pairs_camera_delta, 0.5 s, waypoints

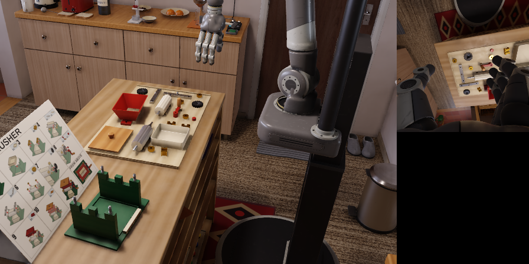R 60 -343 1704, -4 84 53, -43 47 -77, 128, tips 0 -78 176, 30 73 178, 0 73 178, -30 73 178. Base. Camera 877, 4 -85 -53

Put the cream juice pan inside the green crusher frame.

position x=-18 y=+41 z=-38 rotation rx=-0.4 ry=+8.1 rz=+5.4 grip=-34 thumb thumb_x=+0 thumb_y=+13 thumb_z=-1 index index_x=+0 index_y=-23 index_z=+0 middle middle_x=+0 middle_y=-23 middle_z=+0 ring ring_x=+0 ring_y=-23 ring_z=+0
